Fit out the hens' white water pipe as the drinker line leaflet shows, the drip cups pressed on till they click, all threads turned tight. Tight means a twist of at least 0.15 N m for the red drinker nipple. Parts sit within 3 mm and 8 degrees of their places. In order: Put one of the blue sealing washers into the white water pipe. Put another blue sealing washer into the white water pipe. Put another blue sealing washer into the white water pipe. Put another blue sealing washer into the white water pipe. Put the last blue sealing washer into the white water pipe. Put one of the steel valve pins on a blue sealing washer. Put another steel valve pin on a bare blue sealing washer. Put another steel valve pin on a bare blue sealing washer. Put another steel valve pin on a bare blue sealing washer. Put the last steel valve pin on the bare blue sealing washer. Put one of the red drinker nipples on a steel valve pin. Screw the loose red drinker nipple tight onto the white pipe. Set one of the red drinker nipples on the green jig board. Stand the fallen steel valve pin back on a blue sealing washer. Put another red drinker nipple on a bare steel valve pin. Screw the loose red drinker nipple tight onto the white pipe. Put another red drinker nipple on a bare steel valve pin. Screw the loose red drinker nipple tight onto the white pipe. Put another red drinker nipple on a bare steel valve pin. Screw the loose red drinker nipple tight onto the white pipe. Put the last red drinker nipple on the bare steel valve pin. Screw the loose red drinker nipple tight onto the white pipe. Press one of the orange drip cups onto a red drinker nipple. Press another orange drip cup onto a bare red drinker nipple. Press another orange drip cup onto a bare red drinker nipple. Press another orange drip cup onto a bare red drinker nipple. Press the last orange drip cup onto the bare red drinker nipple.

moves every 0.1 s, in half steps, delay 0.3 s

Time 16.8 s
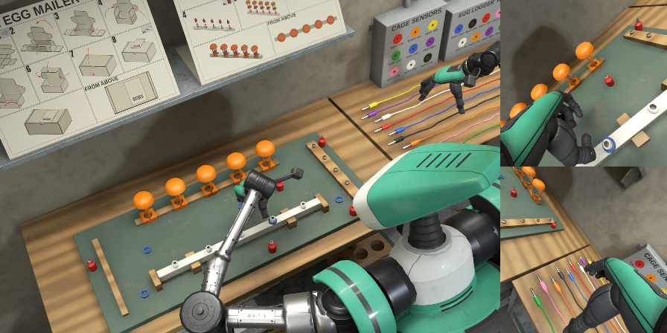C545 R607780581500600500419500559096t515488623i521606624m504606625r487607622l472604602e677770513 L476806516504600498534496406018t517477607i517430608m506457573r490460563l479461557e450779418

L480536520
L494526505
hold
hold
hold
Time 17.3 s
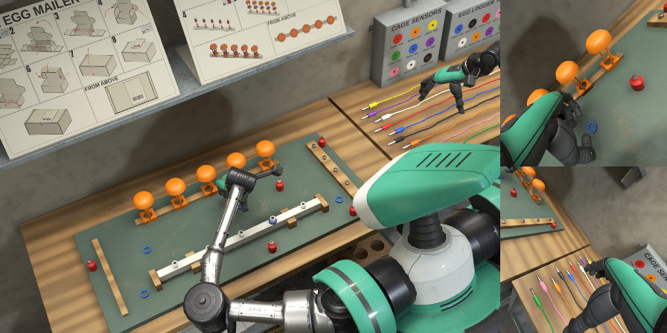C545 R607780581500600500419500559096t515488623i521606624m504606625r487607622l472604602e677770512 L464815528500600500534500406019t517477607i517430608m506456574r490460566l479461560e451782424

hold
L500514503t500499500
L501526504t500497499i500503499m500500499r500500499l500500499
L501530502t500498500i500502500m499500500r501500500
L500522500t500498499i500502499m500500499r500500499
Lt501500500i500500501m500500501r500500501
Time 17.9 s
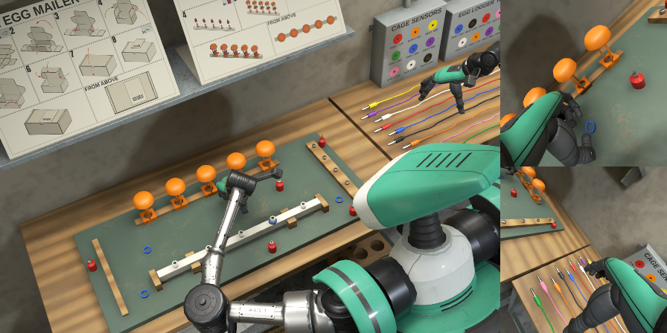C545 R607780581500600500419500559096t515488623i521606624m504606625r487607622l472604602e677770512 L464817528500600500534500406018t517477607i517430608m506456574r490460566l479461560e451783423

L500502500
Ll500500501
Li500499500
hold
Lt500495500i500505500
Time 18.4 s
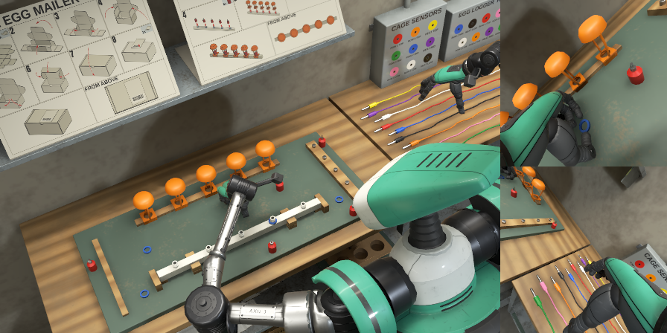C545 R607780581500600500419500559096t515488623i521606624m504606625r487607622l472604602e677770512 L464821529500600500534500406015t517475606i517432607m506457575r490460567l479461560e451785423

Li500504500
Li500504500
Lt500498500i501505500
hold
Li500502500
Lt500500499m500500499r500500499l500500499
Lt500498498i500502498m500500497r500500497l500500498
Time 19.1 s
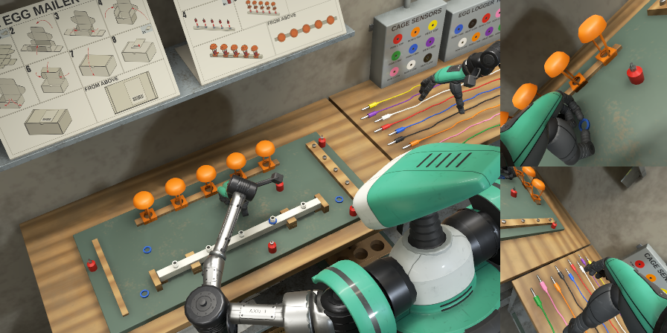C545 R607780581500600500419500559096t515488623i521606624m504606625r487607622l472604602e678770512 L464821529500600500534500406008t517470606i518437607m506457575r490460567l479461560e451785423

L500496500i500502499l501500497
L500488500t501496499i501504499m500500497r500500497
L498472494i501505499m500500497r500500497l501499497
L498456484500500497500t500495499i501506498m500500497r500500497
L494446462502500493500t500494497i501507497m500500497r500500497l500500498
